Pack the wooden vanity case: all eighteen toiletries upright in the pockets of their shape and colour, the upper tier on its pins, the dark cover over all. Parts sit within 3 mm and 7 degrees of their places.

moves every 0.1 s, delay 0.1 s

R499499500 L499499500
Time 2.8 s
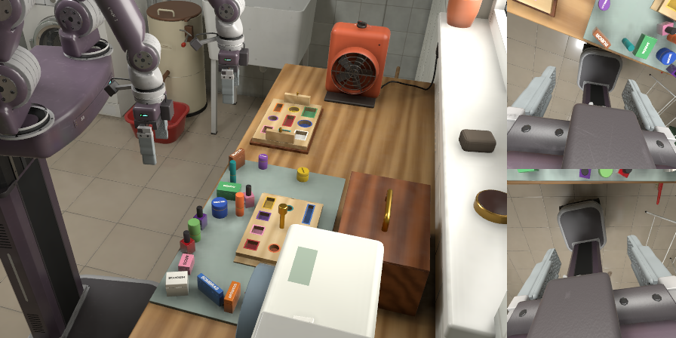C537 R450661482500600500490500401094e418542479 L491659548500600500489500401094e442553558

R499497500 L499496500
R499490500e500491500 L499490500e500491500
R499482500e500482500 L499482500e500483500
R499476500e499478500 L499475500e499478500
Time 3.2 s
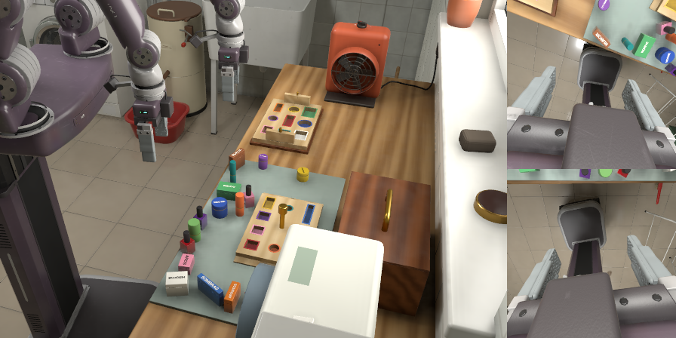C537 R451657482500600500490500401094e417541479 L491656548500600500489500401094e442551559

R498476500e498478500 L498475500e499478500
R499476500e498478500 L498477500e500478500
R499478500e500479500 L499478500e501480500
R499482500e504481500 L499482500e502482500
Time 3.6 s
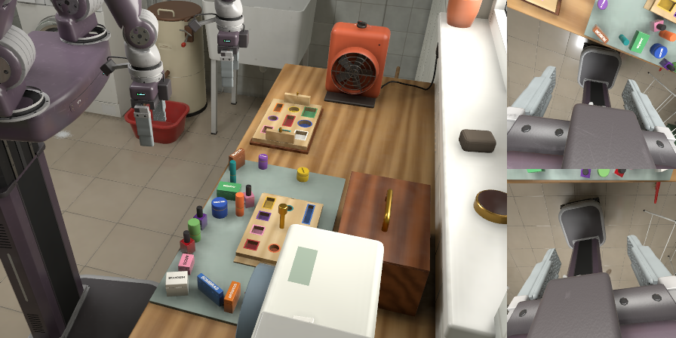C537 R450647482500600500490500401094e416531479 L490646548500600500489500401094e441542559

R499490500e507487501 L499490500e504487499
hold
hold
hold
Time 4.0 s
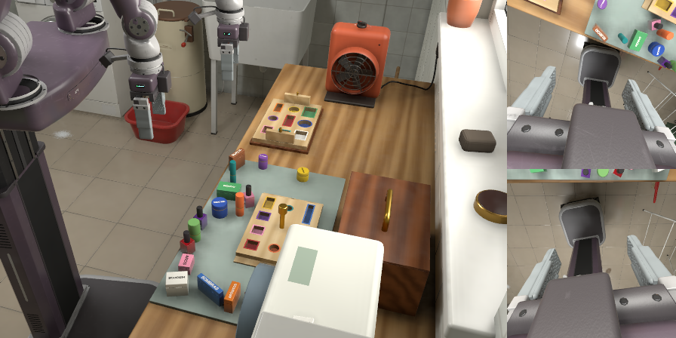C537 R451644482499600500490500401094e418525479 L491643548500600500489500401094e442536558

hold
hold
B504499497
B514496491
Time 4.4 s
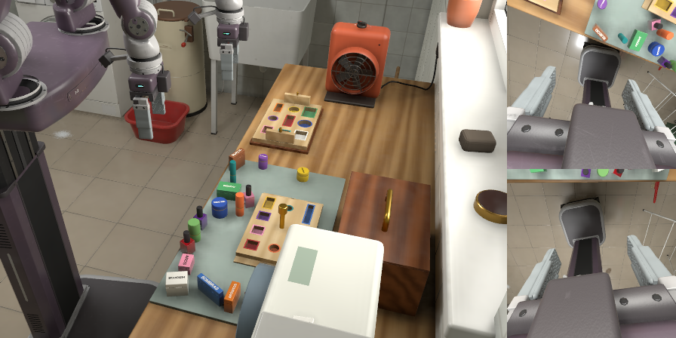C537 R450644482500600500490500401094e418525479 L490643548500600500489500401094e442536558

B527492484
B539488477
B547485472
B553483469
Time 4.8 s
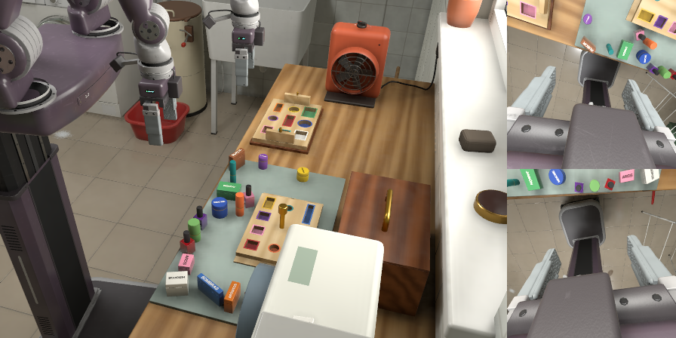C537 R460643473500600499484499401094e426526473 L504642537501600500484500401094e454536551

B555482467
B553483468
B547484471
B540487475
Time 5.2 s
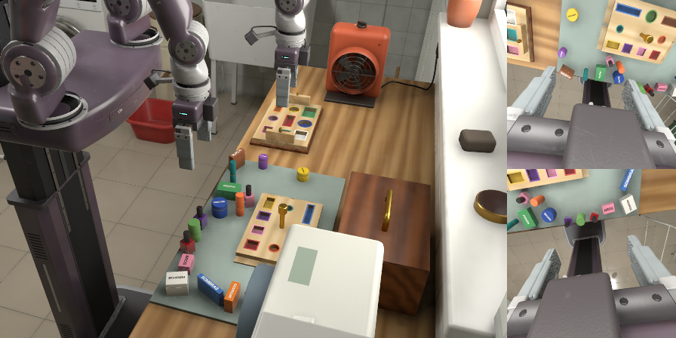C537 R478644453499600500475500403094e443525458 L528643513500600500474500403094e478536533

B529491482
B517495490
hold
hold
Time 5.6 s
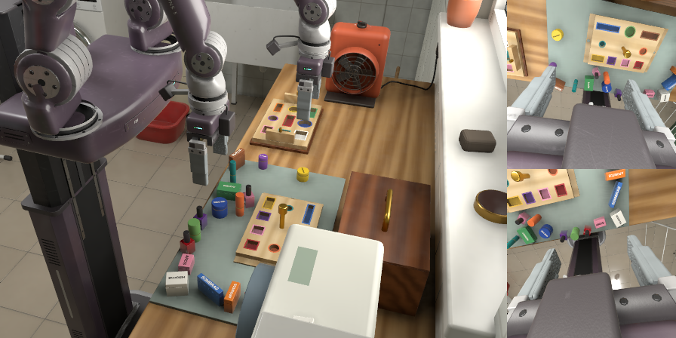C537 R485644443499600500471500404094e451525448 L537643501500600500470500405094e490536522

hold
hold
hold
hold
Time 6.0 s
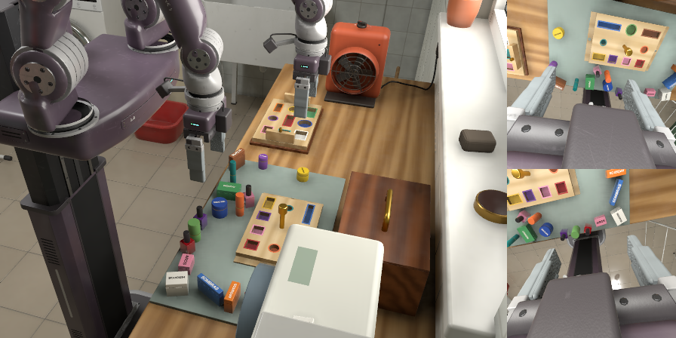C537 R484644445500600500471499404094e452525448 L536642502500600500470500405094e491536521

hold
hold
hold
hold
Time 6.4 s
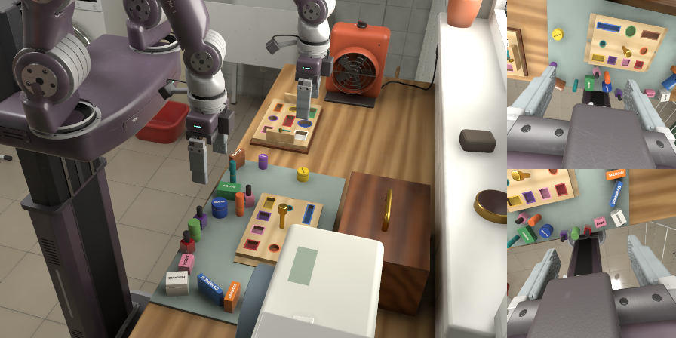C537 R484644444499600500471500404094e452525448 L537643502500600500470500405094e491536521

R495501492500498500500 L493507498500498500500
R490504483500496499500 L486517496500495500500
R483506473500494499500 L476527493500492500500
R477507465500493500500 L469533491500489500500
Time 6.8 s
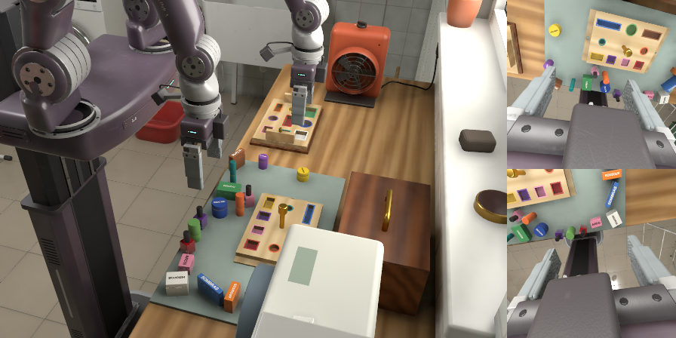C537 R482645440500600500475500403094e451525446 L533648501500600500475500403094e491537520

R473508460499492500500 L465537491500488500500
R472508459499491500466 L463540491500488500460
R473508459499490500500 L464541491500488500460
R473509458498490500500 L464542491499487500460
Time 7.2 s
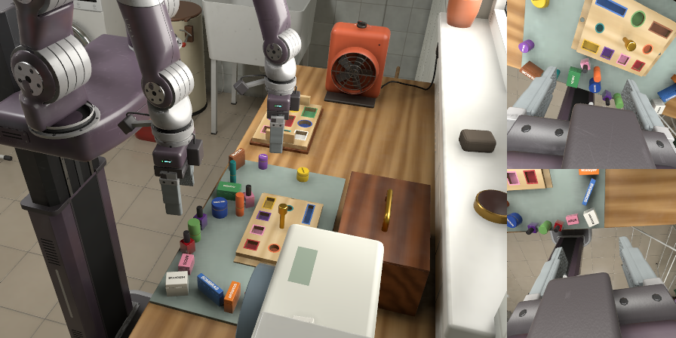C537 R470649423501600501487501401061e449526436 L518665496500600501493501400076e492543513

R473509458498491501500 L465542491499487500474
R472509458499491501500 L466542492500487500500
R472509458499491501500 L470541492499488500500
R472509458498490501500 L475539494499490499500
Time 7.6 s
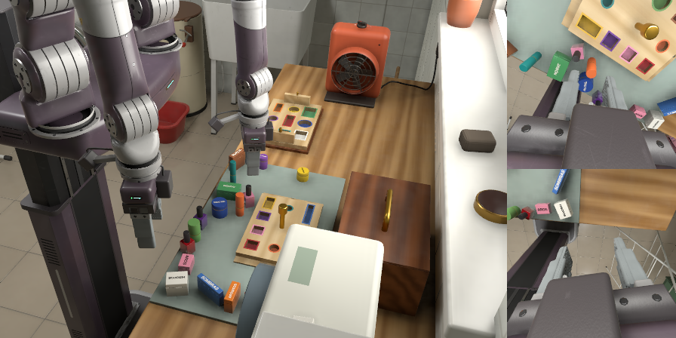C537 R459653405501600502501502400060e445529423 L504683492500600501512501401035e493556502

R472509459498490500500 L483532497499492500500
R473509459498491500500 L491523498500494500500
R473510460498491501500 L497511500499497500500
R473512461499491501500 L499503501
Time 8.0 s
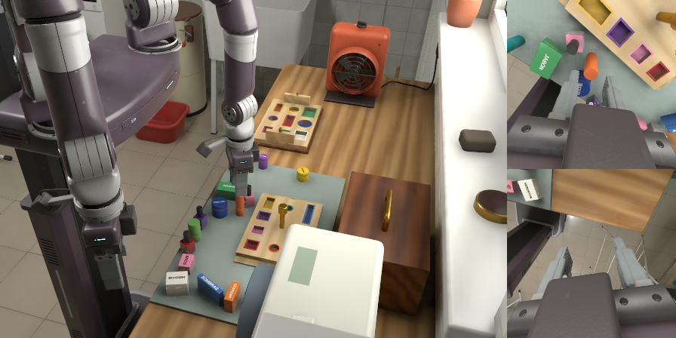C537 R448657387501600501516501401060e438534410 L497696491500600501523501403035e493569496

R475516464499491501500
R478518469498492501500
R486518480498494501500
R492517489499495501500
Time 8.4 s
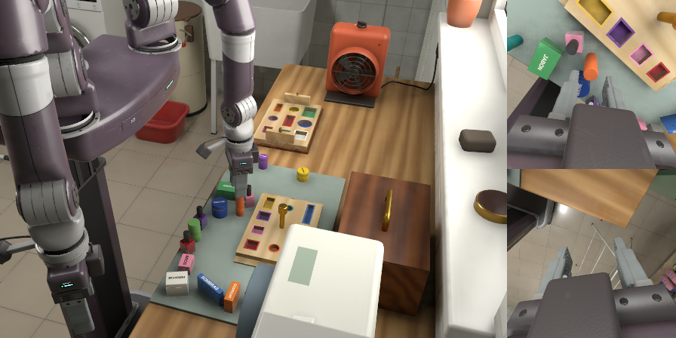C537 R438665373501600501528501404060e432542398 L497697491500600500523500403035e491570497

R496510496
Le502500497
hold
hold
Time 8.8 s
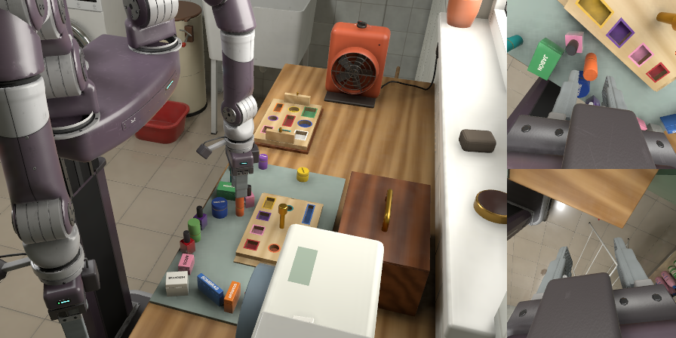C537 R437669371500600500531500405060e432546394 L497697491500600500523500403035e490570498

hold
hold
R499498502
L499499502
hold
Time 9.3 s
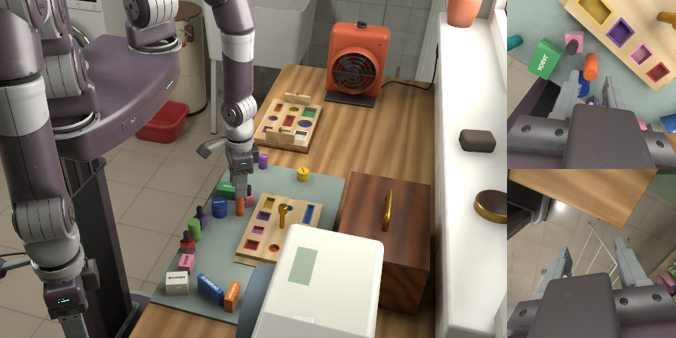C537 R437668371500600500531500405060e432546394 L497697491500600500523500403035e490570498

hold
hold
L500505502
L501510502500499500500
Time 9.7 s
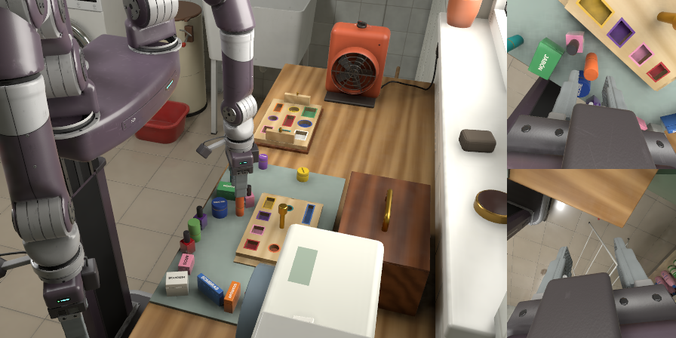C537 R437668371500600500531500405060e432546394 L497697491500600500523500403035e490570499

L501513502
L500514502
L499514502
L499511501
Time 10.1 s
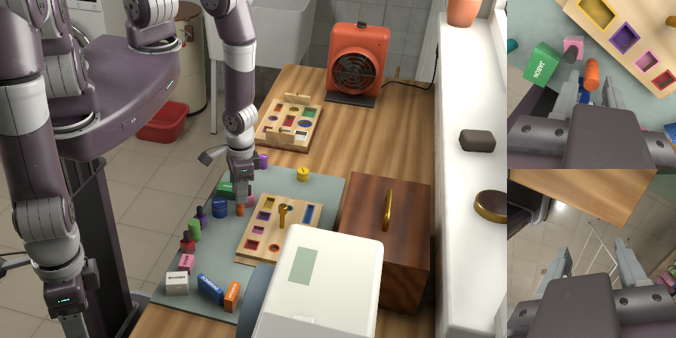C537 R437668371500600500531500405060e432546394 L498703491500600500524500403035e491576498

L499506501
hold
hold
L500499501500500500465
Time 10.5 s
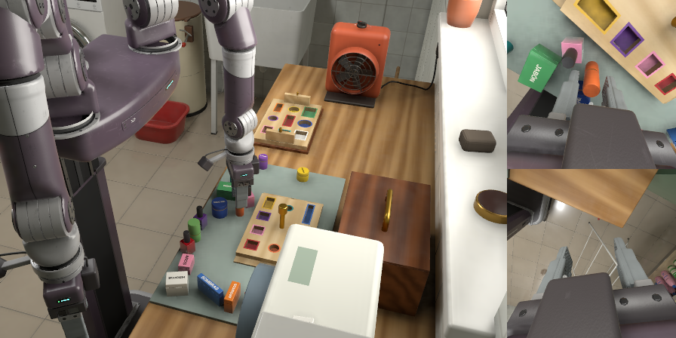C537 R437668371500600500531500405060e432546394 L497705491500600500524500403035e491579498

hold
hold
hold
hold
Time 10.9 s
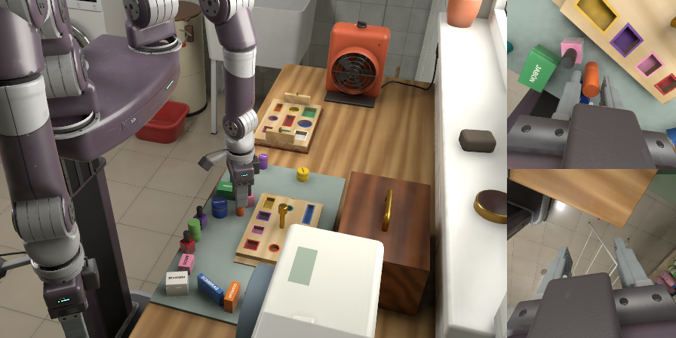C537 R437668371500600500531500405060e432546394 L498705491500600500524500403021e491579498

hold
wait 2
L500490500
L501481498
Re500500501 L506478490e507478489
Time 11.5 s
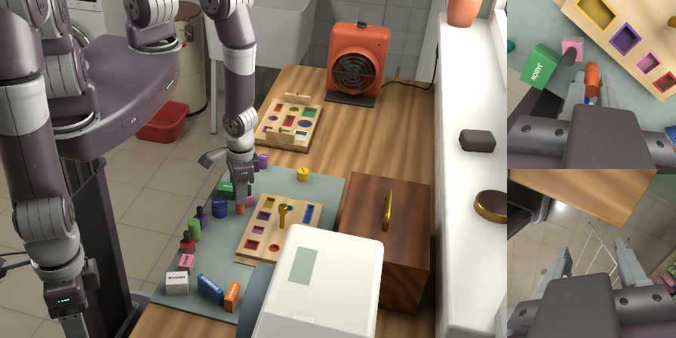C537 R437668371500600500531500405060e432546394 L498702491500600500524500403020e491577498

L511478482500500500500
R500499501 L514482478
L514488477
L514492478
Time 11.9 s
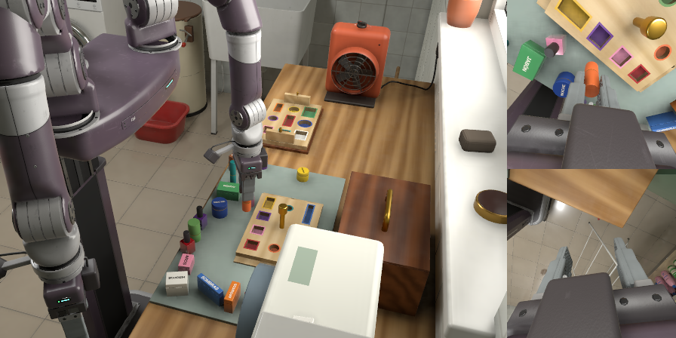C537 R437668371500600500531500405060e432546394 L503694483500600500524500403020e493569494

L515493476
L520493469
L524495463
L523500463
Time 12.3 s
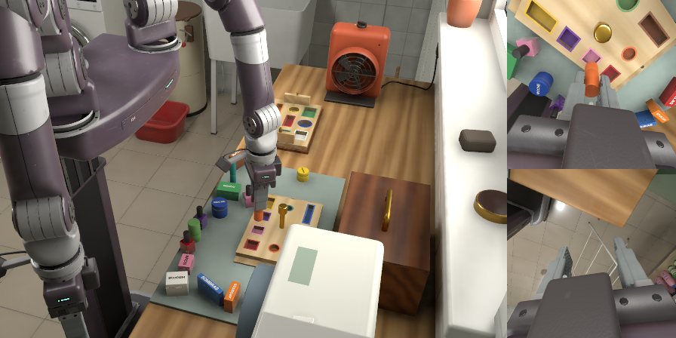C537 R437668371500600500531500405060e432546394 L511692470500600500524501403020e492570491

L520505467
L514511478
L507513489
L502508497
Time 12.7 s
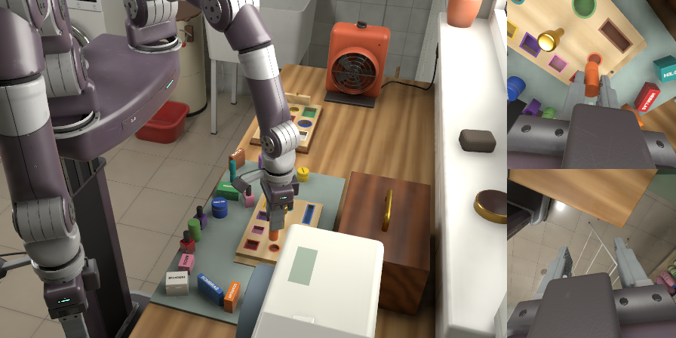C537 R437668371500600500531500405060e432546394 L518695458499600501524501403020e494578486

L500502501499500499500
hold
hold
L499506501
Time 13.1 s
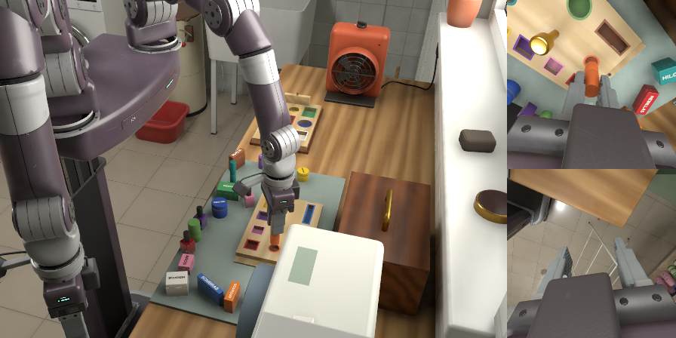C537 R437668371500600500531500405060e432546394 L519697457500600500524500403020e494580486

L499513501
L500514502
L500511502
L499509502
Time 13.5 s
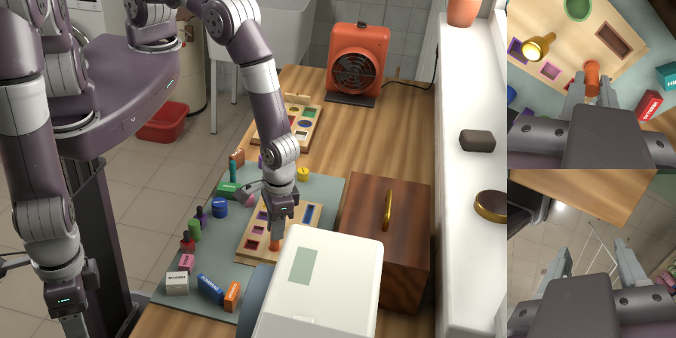C537 R437668371500600500531500405060e432546394 L519702457500600500524500403020e495584485

L499507501
L499504501
hold
hold
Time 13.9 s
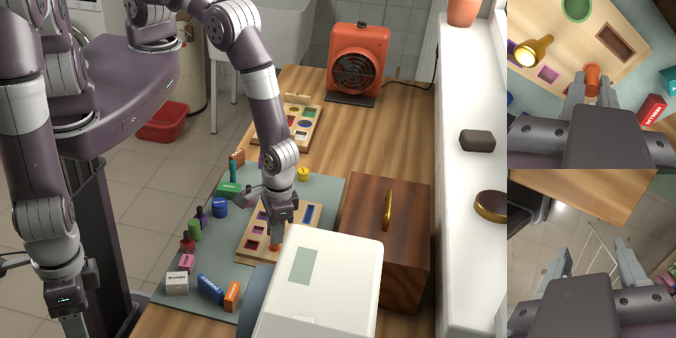C537 R437668371500600500531500405060e432546394 L519704457500600500524500403020e495587485

L499500501500500500511
hold
hold
hold
L500497502
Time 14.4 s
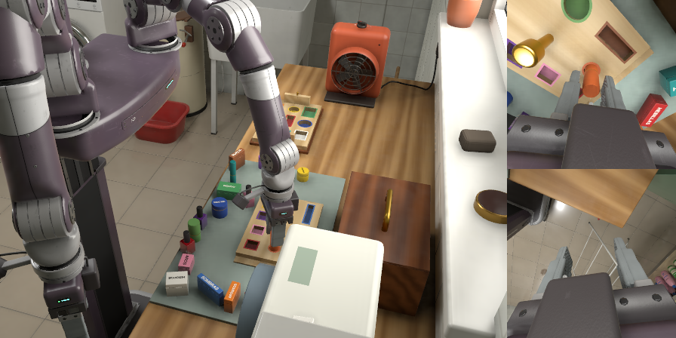C537 R437668371500600500531500405060e432546394 L519705457500600500524500403031e495588485

L499489502
L497480501500499500500
L485475501500495500500
L472474501500490500500
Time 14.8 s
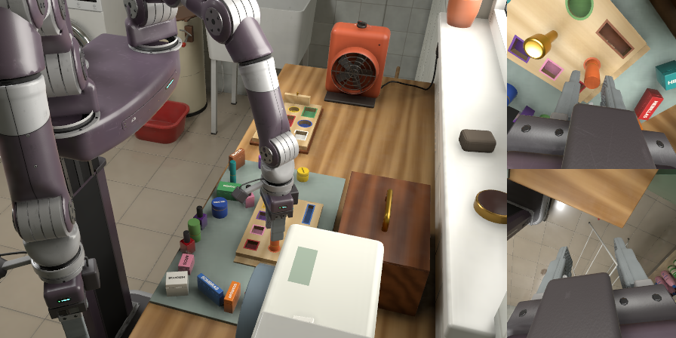C537 R437668371500600500531500405060e432546394 L518699457500600500525500403031e494583485

L460480501500487500500
L452487501500485500506
L449492501501484501500
L449496501500483501500
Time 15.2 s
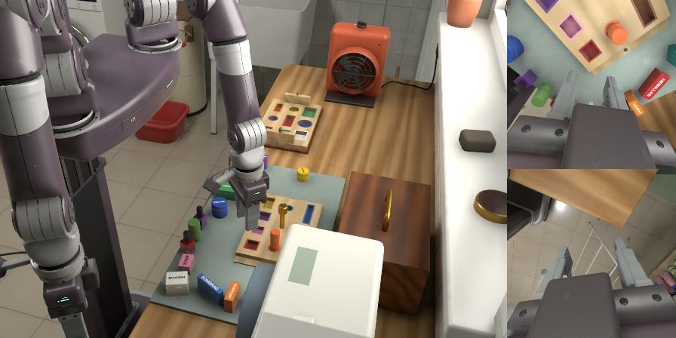C537 R437668371500600500531500405060e432546394 L500692457501600500544499410037e485572483

L449498501500483501500
L449500501500484501500
L452505501500485500500
L457509502500486500500
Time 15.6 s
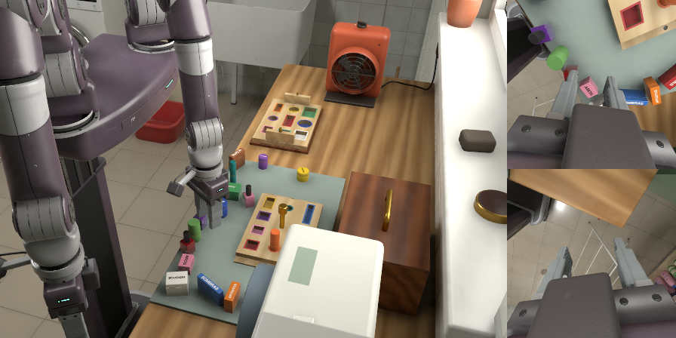C537 R437668371500600500531500405060e432546394 L479691457501600500565500424037e472568479

L470513501500489501500
L483515501500492501500
L493510502
hold
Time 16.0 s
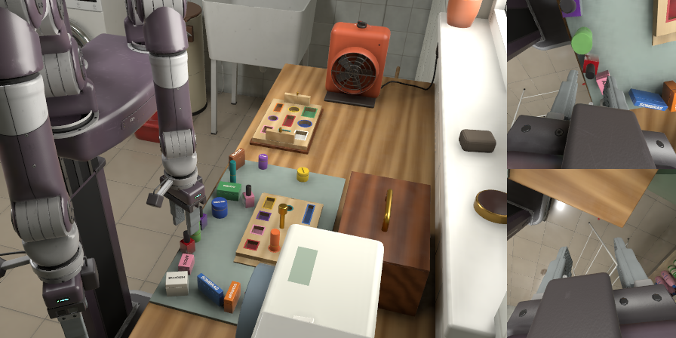C537 R436668371500600500531500405060e432546394 L468697457500600500575500434037e463572475

hold
hold
L499513501500499500500
L499526501
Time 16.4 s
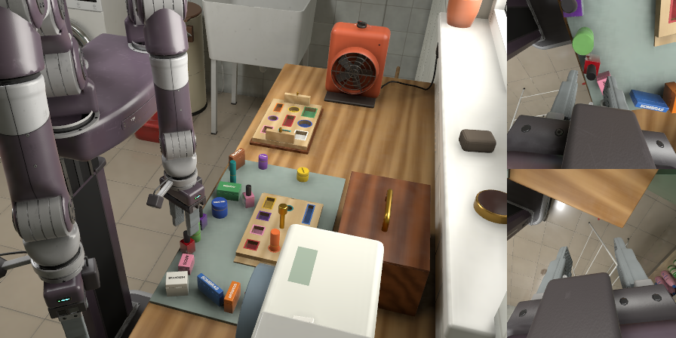C537 R437668371500600500531500405060e432546394 L468698457500600500576500435037e463572475

L499528501
L500523501499500500500
L500519501
L500516501
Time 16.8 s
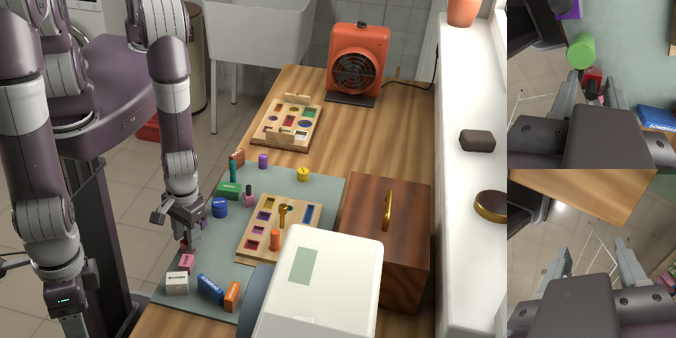C537 R437668371500600500531500405060e432546394 L468709457500600500576500435037e464583472

L499509501
hold
hold
L500499502500500500463
hold
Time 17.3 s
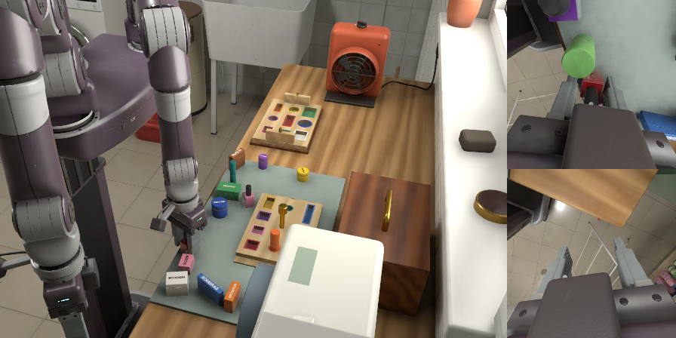C537 R437668371500600500531500405060e432546394 L467713457500600500576500435037e464587472

hold
L499499501
hold
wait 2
L500489501
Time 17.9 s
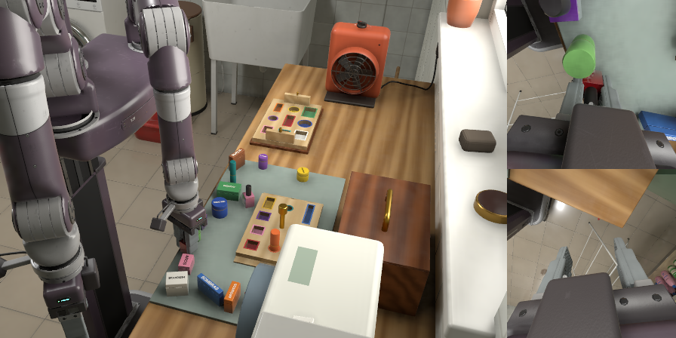C537 R437668371500600500531500405060e432546394 L467713457500600500576500435024e464587472

L501478501500499500500
L509470501500497500500
L519467503500494500500
L533473504500489500500
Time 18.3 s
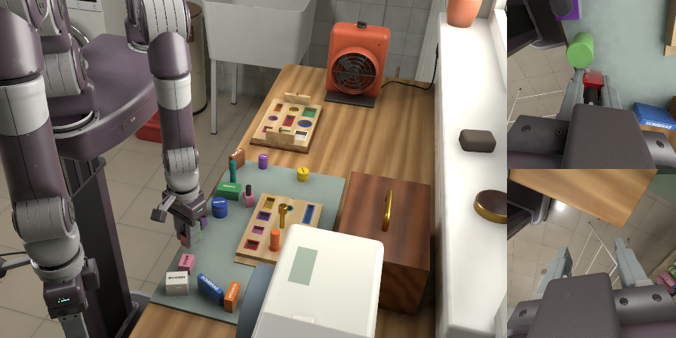C537 R437668371500600500531500405060e432546394 L469705457500600500577500437024e465580473

L545483504501486500500
L552491504501485500500
L553497504500486499500
L548505505500486499500
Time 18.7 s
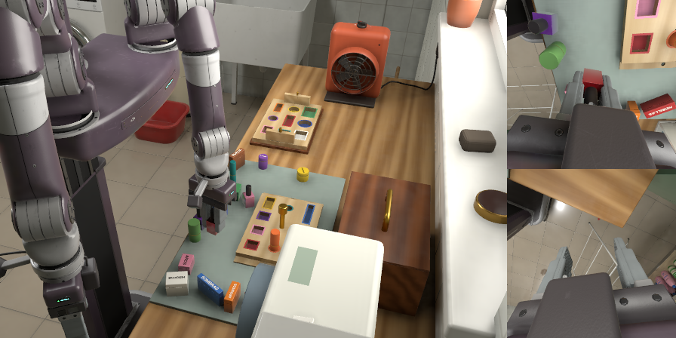C537 R437668371500600500531500405060e432546394 L487697458499600500588501452024e477573479

L541511504500487499500
L528516503500490499500
L515517502500493499500
L505511502
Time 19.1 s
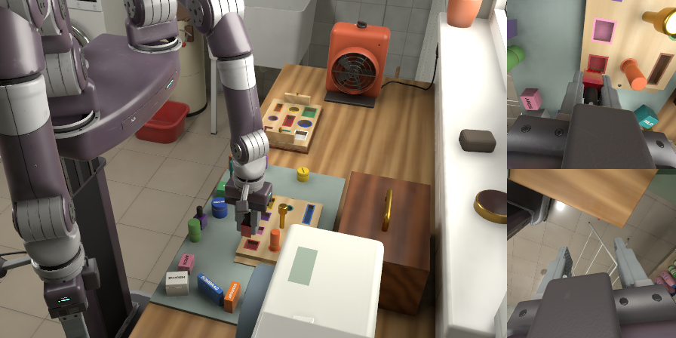C537 R437668371500600500531500405060e432546394 L504701459499600500595501469024e488580483

hold
hold
hold
L500507501
